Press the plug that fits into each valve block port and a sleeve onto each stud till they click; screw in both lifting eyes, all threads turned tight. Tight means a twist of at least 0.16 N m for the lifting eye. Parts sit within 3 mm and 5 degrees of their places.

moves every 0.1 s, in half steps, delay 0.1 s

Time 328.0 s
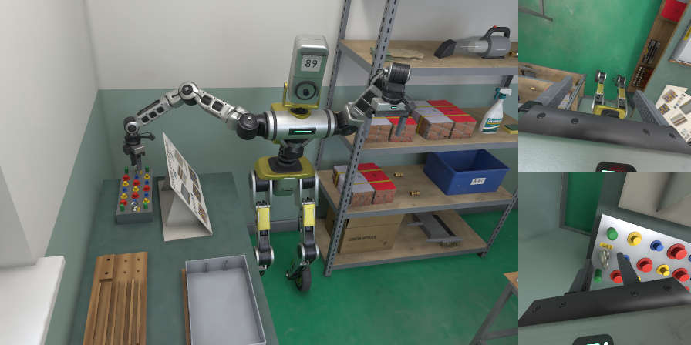C534 R372758630500600500567500426044e433670649 L611652542500600500402500480110e628626607

R500500500500412500500
R500500502500396500500
R500500502500394500500
R500500498500392500500
R500500500500392500500
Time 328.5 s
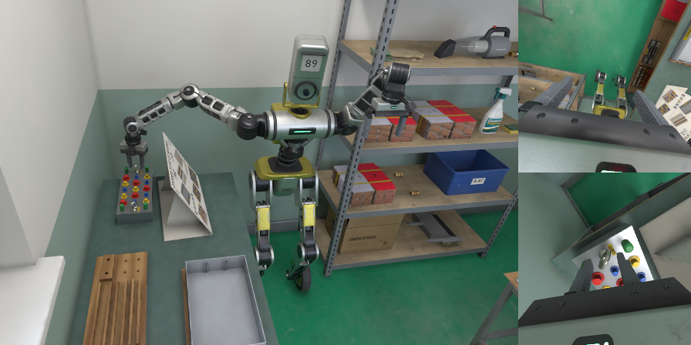C534 R372758630500600500600500502044e434674653 L611652542500600500402500480110e628626607

R500500500500392500500
R500500502500394500500e501512506
R500500500500394500500
R500500500500392500500
R500500500500392500500
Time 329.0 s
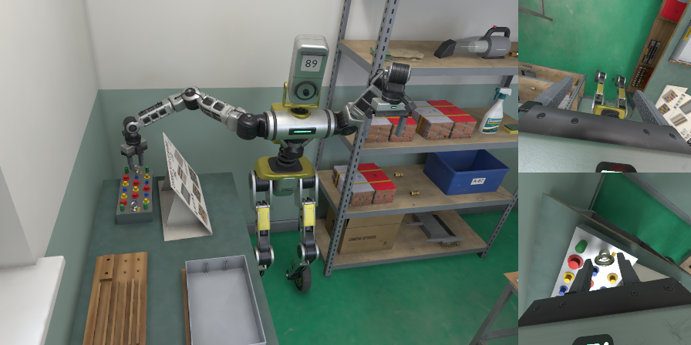C534 R372757630500600500551500586044e435678655 L611652542500600500402500480110e628626607

R500500500500394500500
R500500500500392500500
R500500500500392500500
R500500500502394500500
R500502498500394500500
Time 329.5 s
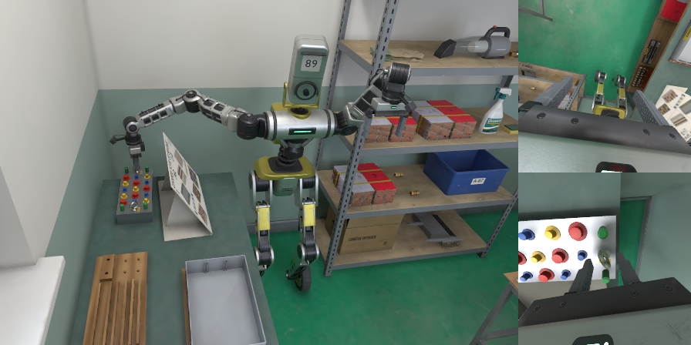C534 R372757630500600500462500593044e435682657 L611652542500600500402500480110e628626607

R500500500500392500500
R500500500500392500500
R500500500500392500500
R500500500500392500500e500502500
R500500500500394500500
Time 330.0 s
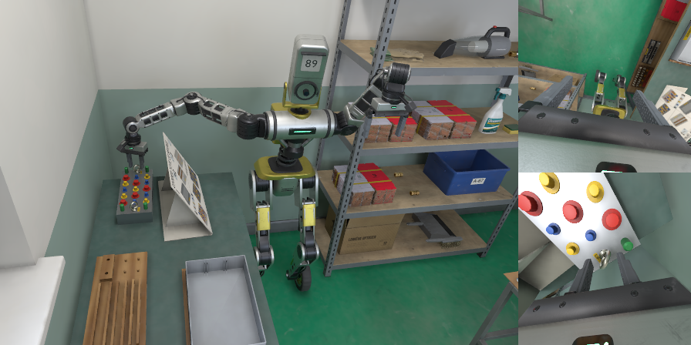C534 R372758630500600500400500507044e436685658 L611652542500600500402500480110e628626607

R500500500500394500500
R500500500500392500500
R500500500500392502500
R500500500500392502500
R500500500500392500500
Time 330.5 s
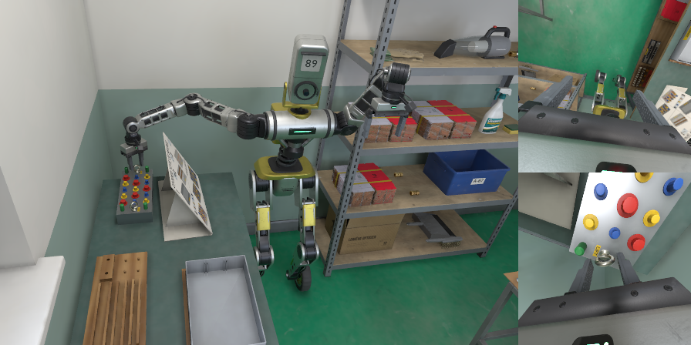C534 R372758630500600500442500419044e436687659 L611652542500600500402500480110e628626607

R500500500500394500500
R500500500500404500500
R500500500500442500500
R500500500500480500500
hold
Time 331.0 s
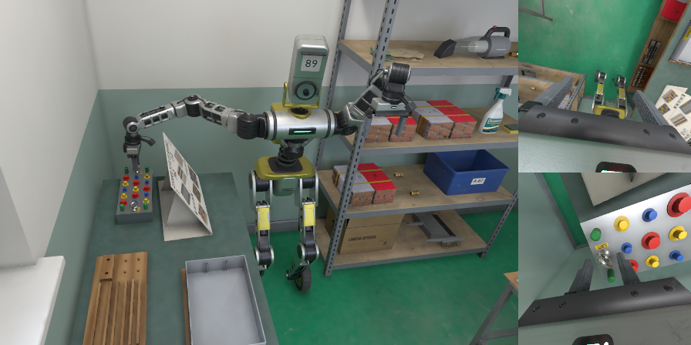C534 R372758630500600500513500401044e436688659 L611652542500600500402500480110e628626607

hold
R500500500500502500460
R500500500500500500460
R500500500500500500468
hold
R500500500500510500500
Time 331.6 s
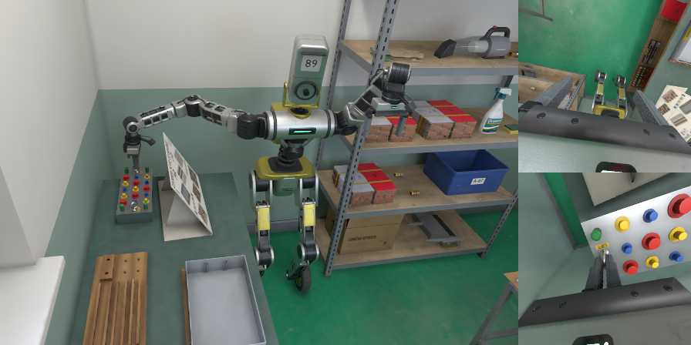C534 R372758630500600500515500401008e436688659 L611652542500600500402500480110e628626607

R500500500500550500500
R500500500500588500500
R500500500500604500500
R500500500500608500500e495486495
R500500500500608500500
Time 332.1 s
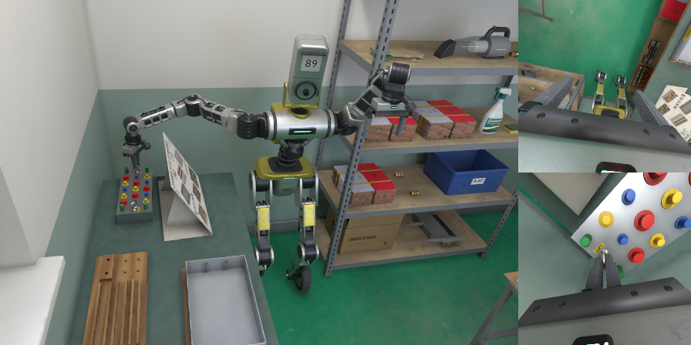C534 R372758630500600500460500408008e436688659 L611652542500600500402500480110e628626607

R500500500500608500500
R500500500500608500500
R500500500500608500500
R500500500500608498500
R500500500500608498500
